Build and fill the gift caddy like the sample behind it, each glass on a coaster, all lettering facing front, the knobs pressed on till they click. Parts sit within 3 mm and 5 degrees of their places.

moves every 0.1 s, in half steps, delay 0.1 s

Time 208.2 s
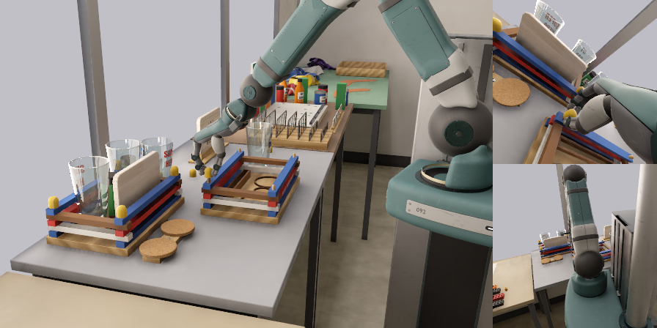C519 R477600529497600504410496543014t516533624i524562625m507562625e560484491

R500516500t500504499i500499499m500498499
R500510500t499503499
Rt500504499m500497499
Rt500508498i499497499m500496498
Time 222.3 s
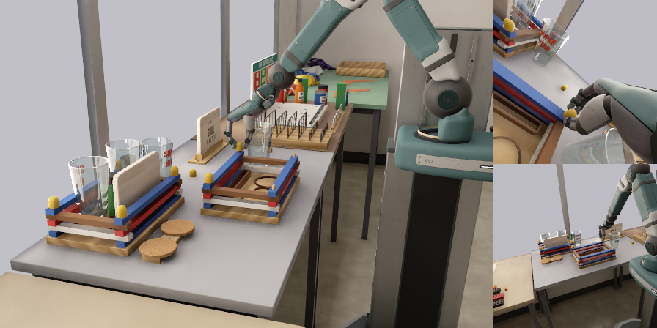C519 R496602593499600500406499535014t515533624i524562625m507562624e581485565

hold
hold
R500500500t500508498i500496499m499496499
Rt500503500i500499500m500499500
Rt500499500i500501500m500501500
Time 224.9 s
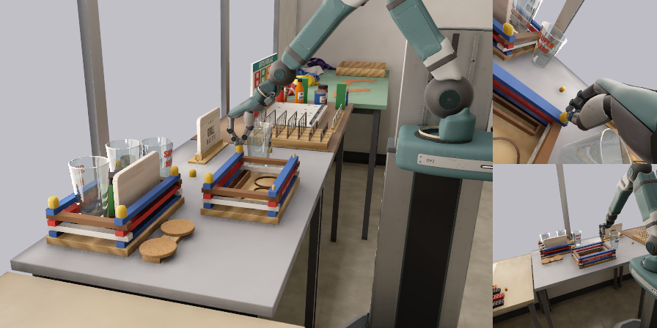C519 R496599593498600501406498535000t516545621i524556624m506553622e583484565

hold
Ri499499500
hold
R500534500
R500514500
R497488499t500497502m501502502
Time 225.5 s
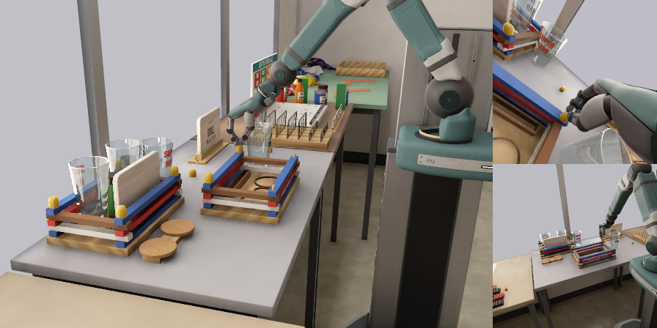C519 R496599593499600500406498535000t516545621i523556625m506553622e583484565

R494452501t500492503i500502500m501506503
R492420502500500500500t499486502i501510500m501511502
R492426502499500498500t499483502i501514501m500515502
R490446503t499486501i500512501m500512501
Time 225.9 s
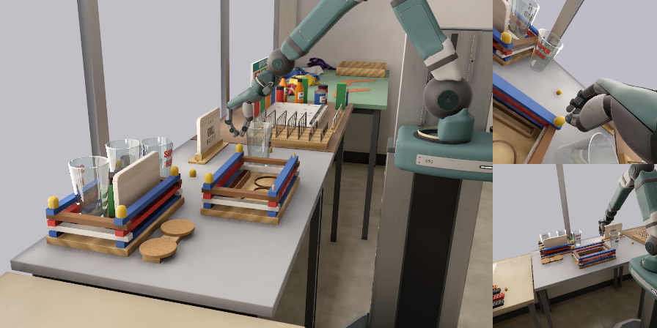C519 R495588593499600500406499535012t515534624i524561625m507561625e589480563

R492470502
hold
Ri500501500
hold
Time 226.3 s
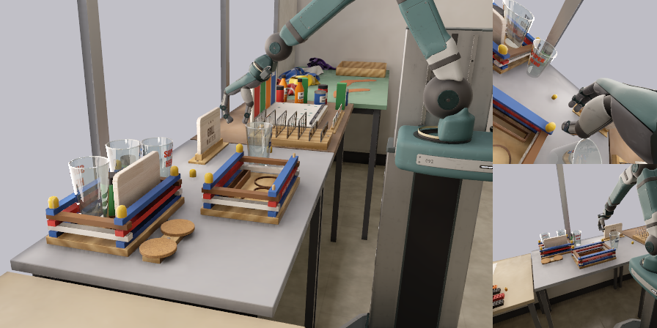C519 R494582593500600500406500535032t515524624i523570626m507571626e591479562

B499500499
B492500496
B478500490
B462501482
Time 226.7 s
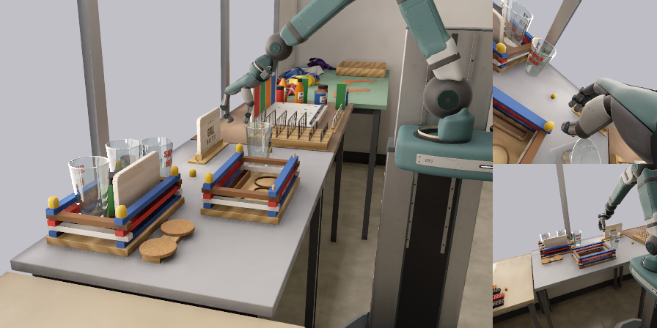C519 R496582601500600500407500536032t515523624i524570626m507571626e592479566

B451501476
R502500503 B446501475
B445501476
B450501477
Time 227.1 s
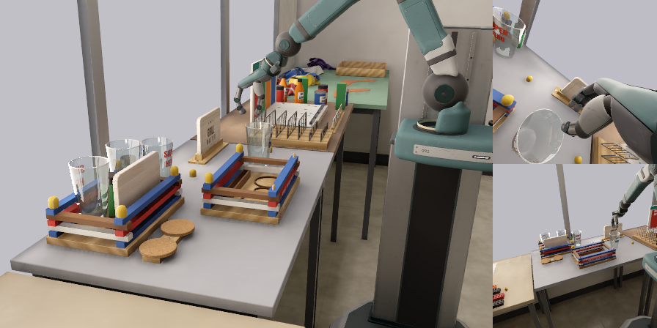C519 R508582633500600500410500543032t515523624i524570626m507571626e600479590

B460501481
B474501488
B489500496
hold
